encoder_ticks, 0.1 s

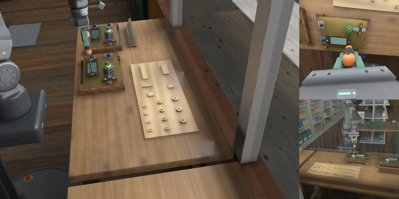R joints -37 13 102 0 64 28, 380 164 201, 0 0 -100, 16 -99 0, 31. Torso joints 503. Base. Camera 480 -1080 815, 10 79 -61, 99 -16 -4
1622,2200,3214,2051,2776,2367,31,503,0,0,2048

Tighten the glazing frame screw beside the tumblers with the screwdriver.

1624,2201,3214,2050,2775,2041,0,503,0,0,2048
